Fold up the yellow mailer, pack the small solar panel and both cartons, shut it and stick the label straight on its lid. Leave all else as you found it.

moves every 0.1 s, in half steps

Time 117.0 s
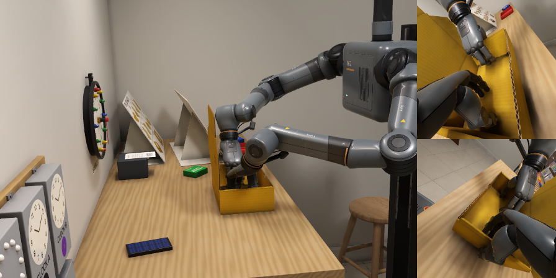C514 R516630625498597523507524403032t516524623i526573625m506572624r487540563e561565710 L520632582499600500555501417052t516486623i527417624m506419624r487459560e614586527

Rt501512498i500494499m500494499r500501499 Lt500502500r500500502
Rt501513497i500494499m500493499r500501498 Lm500498500r500501503
Rt502513497i500494499r500500497
Rt501511498m500494499r500500497 Lr500500502
Rt501508498i500496499m500496499 Lt500502501r500500502
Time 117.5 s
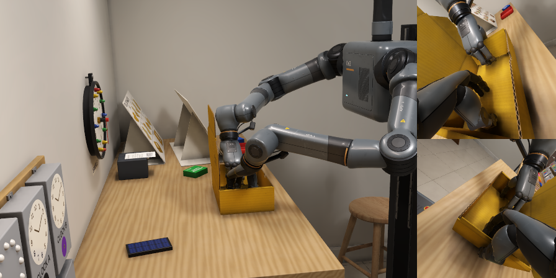C514 R516630625498597524507524403029t516526623i526571624m506571624r487541559e561565710 L520633582499600500555501417053t516487623i527417624m506418624r487459563e614586527

Rt501511498i500495499m500495499r500501498
R496508498501500498500t502517495i499492498m500492497r500501500
R496510500503500499500t502518495m500491497r500500501 Lr500500501
R496510500503500499500t502520494i499491498m500491497
R496512500503500499500i499491498m500491497
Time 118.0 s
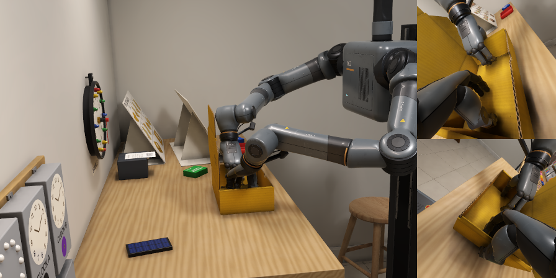C514 R516631626498597526507526404026t516527622i526569624m506569624r487542559e560565709 L520632582499600500555500417053t516487623i527417624m506417624r487459565e613586527

R496514500503500499500t502520494i499491498m500491497
R496514500503500499500t503521494i499491498m500491498
R496512500
Rt503522493i499491498m500491497
R495512502t503523493
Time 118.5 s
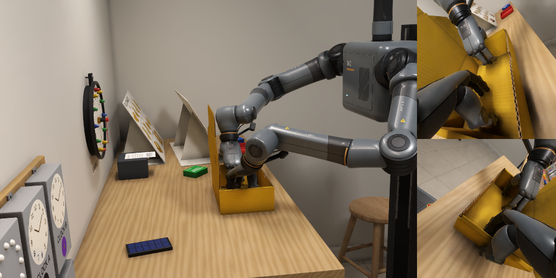C514 R516631626497596528507528404022t517529622i525567624m506567624r487542559e560565708 L520632582499600500555500417053t516487623i527417624m506417624r487459565e614586527

Rt503524492m500491497
R495508502t503525491i499490497
R496506503495502497500m500490496
R496502503490502497500t503526491i499489497
R495500504490502497500t504527490m500489496r500500499
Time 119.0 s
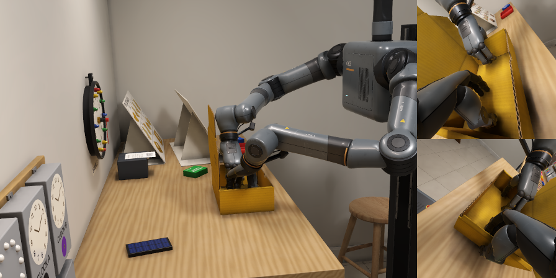C514 R516631626498597525508525403020t516529622i525565623m506565623r486543559e561565710 L520632582499600500555500417053t516487623i527417624m506417624r487459565e614586527

R495498504490502497500t504528489
R494496506489502499500t504529488r500499499
R494494506t504530488i499490497
Rt504531487m500491496
R491496504494504499500i499489497m500490496
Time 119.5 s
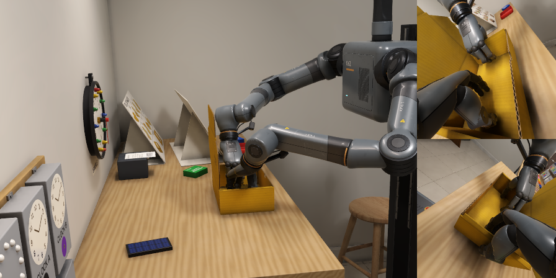C514 R516630627498598522509522403018t516530623i525565623m506564623r486545559e561565711 L520632582499600500555500417053t516486623i527417624m506417624r487459565e614586527

Rt505532486r500499499
Rt505533485i499489496 L504526497
Ri499488496m500490496
R492498502496504500500t503521492i500493497m500494497r500499500
R493502501500504500500t500504499i500499500m500499500r500499500 L505526496
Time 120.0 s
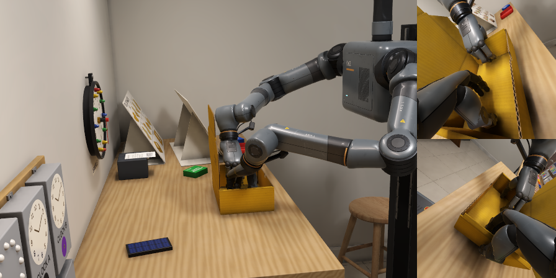C514 R516630627498598522508522403018t517530623i525565623m506564623r486545560e562565712 L520632583499600500555500417053t516487623i527417624m506417624r487459565e613586527

R493504501503504499500t500499500i500501500m500501500r500500501
R494508499503502499500r500500501
R493512496504502500500t500501500i500499500m500499500r500501500
R495514497505502498500t500503500i500502501m500502501r501495506 L505526496
R496512498505500498500t501509499i500500501m500500501r501495505
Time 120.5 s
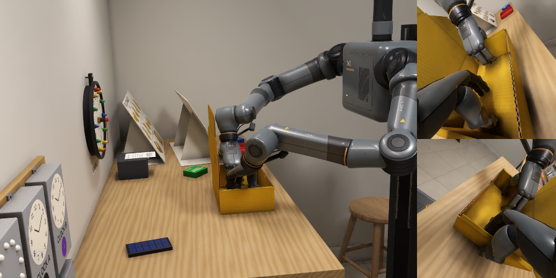C514 R516631626498596527507527404023t516527623i525566624m506566623r487542563e561565709 L520632583499600500555500417053t516487623i527418624m506417624r487459565e613586527

Rt502516496i500497499m500496499r500497501
Rt502518495i500495499m500494498r500500497
Rt501515496i500496499
R496510498t501513497i500497500m500497499r500500497
hold
Rt502524492i499492498m500492497r500500497
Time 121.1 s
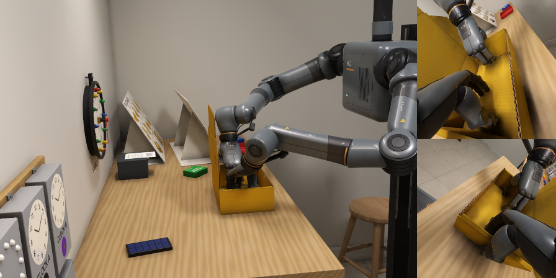C514 R516631626497596527508527404020t517529623i525565624m506565623r487543561e560565708 L520632583499600499555500417053t516487623i527418624m506417624r487459565e614586527

Rt505536484i499486495m500485494
R498510499t505538482i499485494m500485493r500500498
R497508496500502500500i499487495m500488494r500500498
hold
R498506495i499489496m500489495
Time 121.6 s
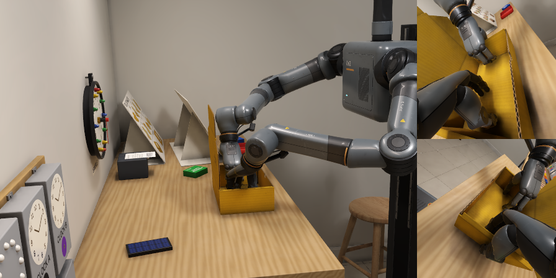C514 R516632627497596529507529404012t516532622i525561622m506561622r486544560e560565708 L520632583499600500555500417053t516487623i527418624m506417624r487459565e614586527

R498506495
R497506496
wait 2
R499504497494502499500
R498500499492502498500
R498496499490502497500
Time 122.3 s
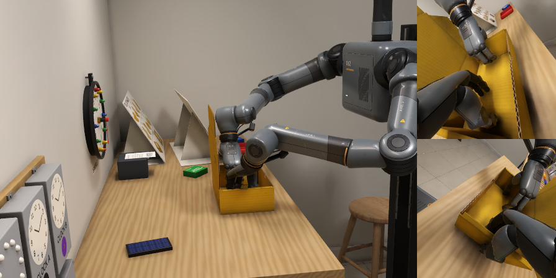C514 R516631627498596527508527404012t516533622i525561623m506561622r486545560e560565709 L520632583499600500555500417053t516487623i527417624m506417624r487459565e614586527

R498494499489502499500r500499499
R496492503488504501500
R495490502488504501500 L503526495
R495490502491504500500r500499499
hold
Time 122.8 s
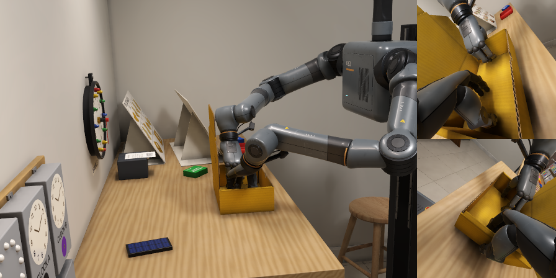C514 R517631627498598522508522403012t516532622i525560622m506560622r486546561e562566712 L520632583499600500555501416053t516487623i527417624m506417624r487459565e614586527

hold
R493496501497504501500t505532486i499491497m500491495r500499500 L503526495
R494500499500504500500t502516495i500496499m500496498e496492500
R495502497502504501500t500499500i500500499m500500499r500500501
R494506494502502501500t500498500i500501500m500501500r500501500
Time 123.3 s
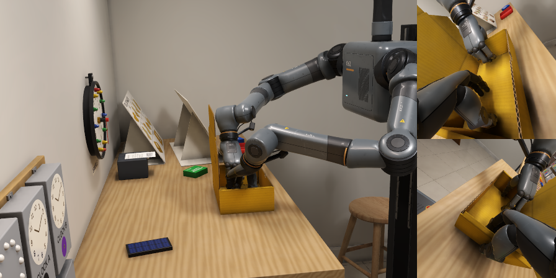C514 R516631627498597524507524403013t516532623i525562623m506562623r486547561e561564711 L520632583499600500555500416053t516487623i527418624m506417624r487459565e613586527

R495508493504502500500t500498500i500501500m500501500r500500499
R496510495507502499500r500500499 L504526493
hold
R496508498
Rt499502499
hold
Rt501504500i500504502m500502502r501493506
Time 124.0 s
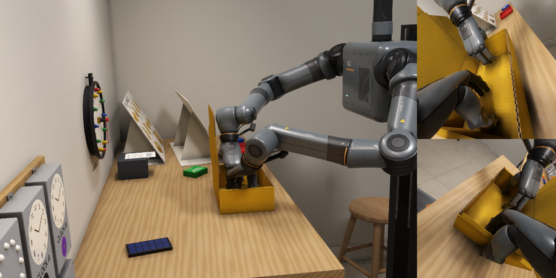C514 R516632627498596527506527404018t516528623i525563623m506563623r486547561e560564709 L520632583499600500555500416053t516487623i527418624m506417624r487459565e613586527

Rt502516496i500498500m500496499r501494504
Rt504529490i499491498m500489496r500497500
R499508497t505537483i499486495m500484492
Rm500488494r500500497
Rt505536483i499489496m500489495r500500497
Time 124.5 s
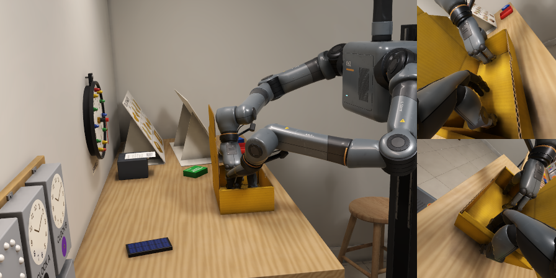C514 R516632627498596528507528404008t516533622i525558622m506557621r487543564e560564709 L520632583499600500555500416053t516487623i527418624m506417624r487459565e613586527

Rt505534484m500490496r500500497
Rt505532485i499491497m500491496r500500497
Rt506534483i499490496m500490495r500500497
R499504493t506535483r500500497
Rm500489495
R499504493
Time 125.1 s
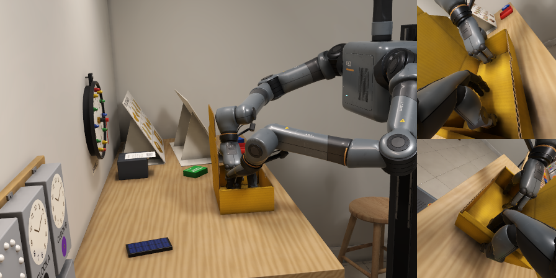C514 R516632628498596528507528404007t516534622i525557622m506557622r486545561e560564709 L520632583499600500555500416053t516487623i527418624m506417624r487459565e614586527

R499502493496502498500
R500500496494502499500i499489495
R500496496491502500500
R499494497491502500500
R497490496489502499500i499490496r500499499
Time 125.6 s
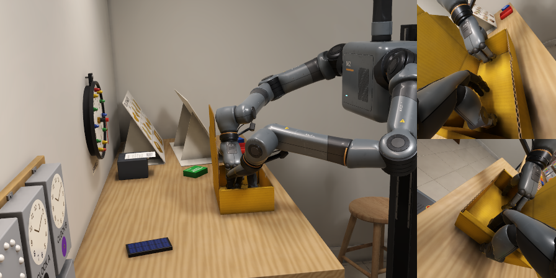C514 R517631627498597524507524403007t516534622i524557622m506557622r486546561e561565711 L520632583499600500555500416053t516487623i527418624m506417624r487459565e614586527

R496488498489502499500
R496488500491502500500r500499499 L503526495
Rm500490494
Rr500499499
R496496500496504500500
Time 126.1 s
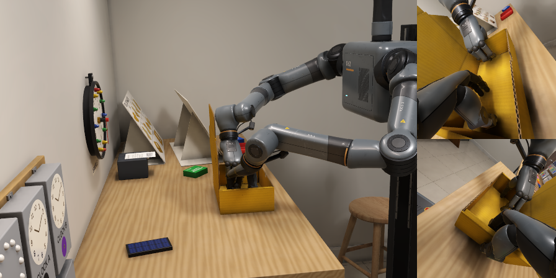C514 R517630627498598521508521403006t516534622i524557622m506556622r486548562e562565712 L520632583499600501555501416053t516487623i527418624m506417624r487459565e614586527

hold
R496500498
R496504498
R496508498494502499500
R496510498
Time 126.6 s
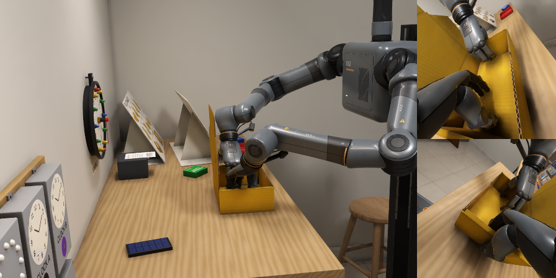C514 R516631628498598519508519402005t516534622i524556622m506556622r486548562e562565713 L520632583499600500555500416053t516487623i527418624m506417624r487459565e613586527

R496510498 L504526493
R496510498496504498500
Rt502519493i500496498m500495497r500499500
Rt500501500i500501500m500500501r500500501
Rt500499500m500501500r500500501
R497510501496502498500t500499499i500501500m500502500r500501500
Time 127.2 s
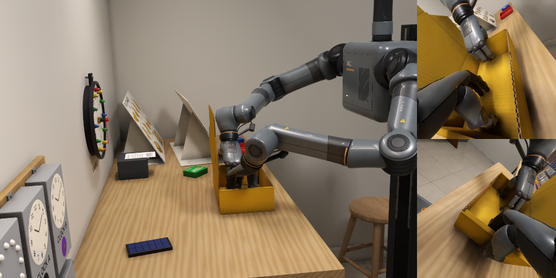C514 R516631627498598518507518402010t516531623i525557622m506557622r486548563e562566713 L520632583499600500555500416053t516487623i527418624m506417624r487459565e613586527

Rt500500499i500502500m500502499r500500499
Rt500499499i500503500m500503500
Rt500495500i501509501m500508501r500498500
Rt501495501i501510502m500508502r500495501
Rt501496501m500506502r501493504
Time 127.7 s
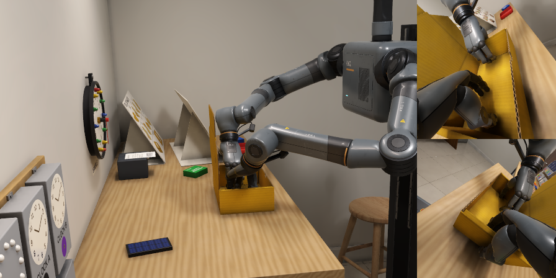C514 R516631627498598517507517402023t516526623i525566623m506565623r486546562e562566713 L520632583499600500555500416053t516487623i527417624m506417624r487459565e613586527

Rt500499501i500502502r501494503
R497498505499502497500i500499501r500495503
R498476508495502497500t500501500r500496503 L502526496
R497464510488502498500t500506500i500496500m500496501r500498501
R496470512481502497500i500495500r500500498
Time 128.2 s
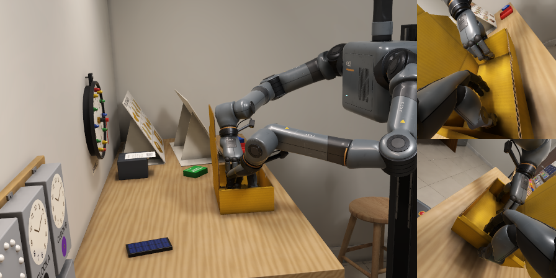C514 R517626626498599513507513401025t517526624i525567625m506567625r487540569e563565716 L520632582499600500555500416053t516486623i527417624m506417624r487459565e613586527

R496486512477502497500t500501500i500498500m500500499
R494498511472502497500t501513496i499493497m500494496r500500497
R496502507471500496500t502520493i499490496m500491496r500500497
R497504505471500496500t502517494i499490497r500500497 L504526493
R497502501477500497500t502516494i499491498m500493498r500500497
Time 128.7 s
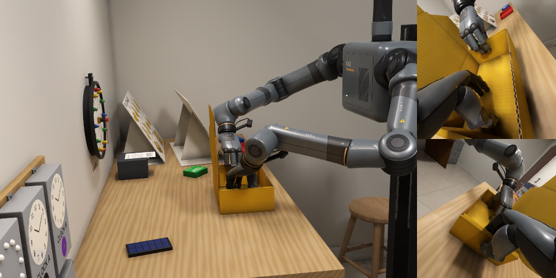C514 R516624628500599488506488401009t517536621i525561623m506561623r487541564e569569723 L520632583499600500555500416053t516488623i527418624m506417624r487459565e613586527

R498502499489500499500t502516495m500493498r500500497
Ri499491497m500492497r500500497
Rt502513496i499492498m500493498r500500497
Rt503519492i499489496m500490496r500500497
Rt503521492i499488496r500501498
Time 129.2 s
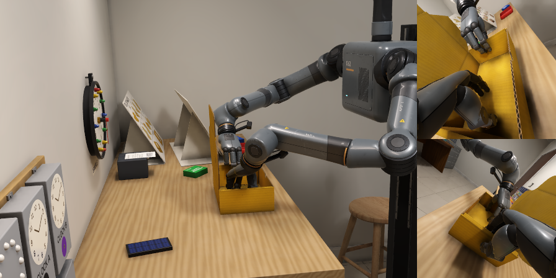C514 R516624629501599483506483402007t517536622i525560624m506560623r487541559e571570724 L520632583499600500555500416053t516487623i527418624m506417624r487459565e613586527

R497508496t503523491i499487496m500489495
R498522495t504524490
R498534495i499487495m500488495
R498546495t504525489i499487495
R498550495t502513496i499493498m500494498
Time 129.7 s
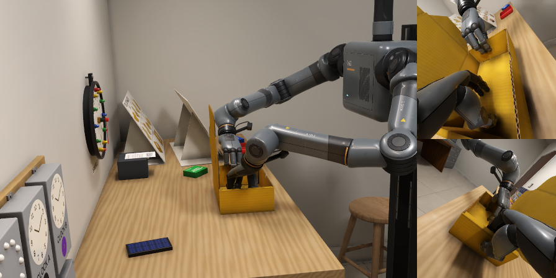C514 R516624629499598482506482402003t517538621i524557623m506558623r487542558e571571724 L520632583498600499555500417053t515487623i527418624m506417624r487459565e613586527

Rt500499500i500501500m500501500
R498548495t500499500i500502500m500502500
Rt500499500i500504501m500504501 L501526494
Ri500504501m500504501 L501526494
Rt500501499i500504500m500504500
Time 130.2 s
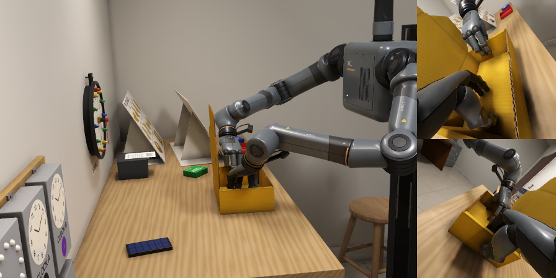C514 R516626627497598482507482402013t516531623i525560624m506561623r486542555e571571723 L521632583498600499555500417052t515486623i527416624m506417624r487459565e614586527

Rt500502499m500502500
Rt500503499
R499530502
R500518504t500504499r500499504 L500526496
R498504504e494492499
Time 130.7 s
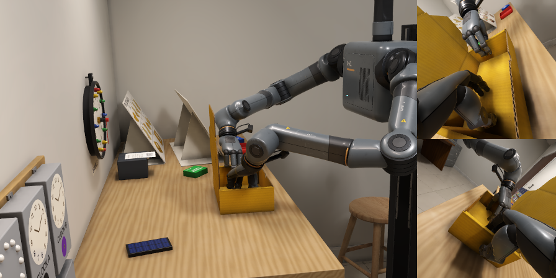C514 R516626628498598482507482402016t516531622i525563624m506563623r487542556e571571724 L521632583499600500555500416053t515486623i527417624m506417624r487459565e614586527

R499492502t501504499r500499504e495488502
R498488499t501496502i500498501m500497502r500499510e496490503
Rt501495502m500497501r500499508 L501524494
Rt500496501i500497500m500496500
Ri500495500m500495500r500500501
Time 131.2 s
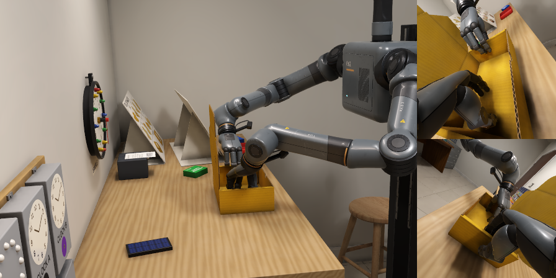C514 R517623628501598483506483402016t517528624i525561625m506560624r487540567e570569724 L520632583499600500555500416053t515487623i527417624m506417624r487459565e614586527

Ri500495500m500495500
Ri500495500m500495500
Ri499495500m500499500
Rt500501500i500497500m500499499
R496504498t501511498i500495498m500495497r500500499 L504526493
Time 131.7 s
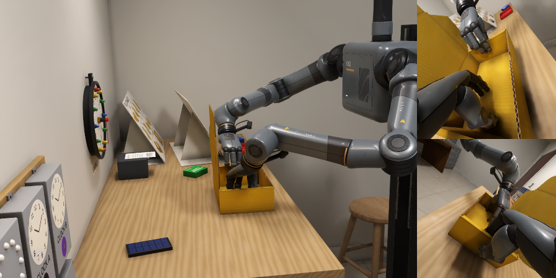C514 R516623628501598483506483402012t517528623i524555625m506556625r487540567e570569724 L520632583499600500555500416053t515487623i527417624m506417624r487459565e613586527

Rt502524492i499489494m500488494r500500497
Rt504534485i499483491m500483490
Rt505534483i499482490m500482489r500500497
Rt505534483i498480491m500481489r500500497
Rr500500497
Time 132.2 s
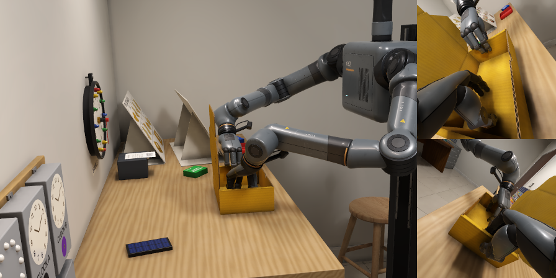C514 R517624628501599483506483402003t517534622i524554624m506554624r487540563e570569724 L520632583499600500555500416053t515487623i527417624m506417624r487459565e614586527

Rr500500497
Rr500500497
hold
R496508498r500501498
R496522498
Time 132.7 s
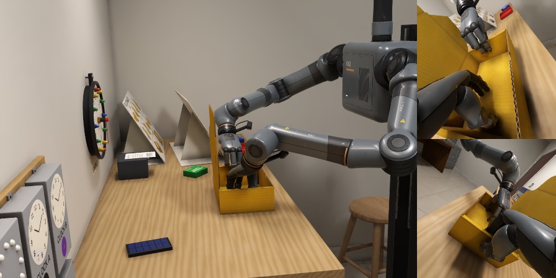C514 R516624628501598483506483402003t517534622i524554624m506554624r487541558e570569724 L520632583499600500555500416053t515487623i527417624m506417624r487459565e614586527

R496534500
R496546500t505534483r500501499
R496552500t502518493i499490496m500490495 L500526496
Rt500499500i500499500m500500501r500499500
Ri500501500m500501500r500499501
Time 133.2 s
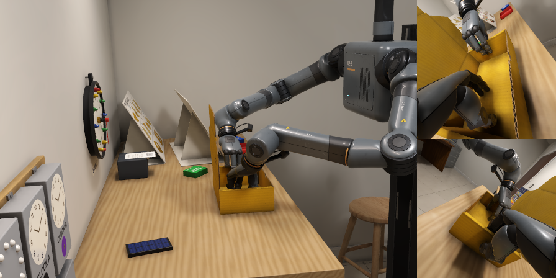C514 R516626628499598482507482402006t517532622i524554625m506554624r487542556e570571723 L521632583498600499555500416053t515486623i527417624m506417624r487459565e614586527

Rt500499500i500502500
Rt500500499i500503500m500502500
Rt500499500i500503500m500503500
Rt500495501i501509500m500509500
Rt500494501m500509500r500499508
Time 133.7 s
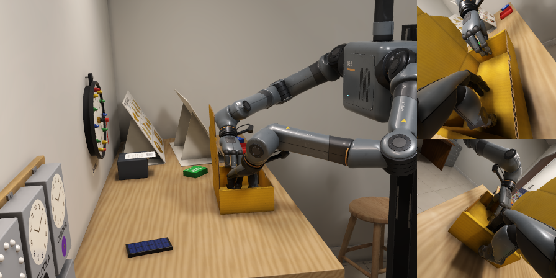C514 R516626627497598482507482402017t517527623i525561624m506561624r487541555e571571724 L521632583498600500555500416052t515486623i527417624m506417624r487459565e614586527

Rt500495501r500499509
Rt500500501i500503500r500499514
R499538502t500503500r500500514
Rt500504500r500501513
Rr500502512
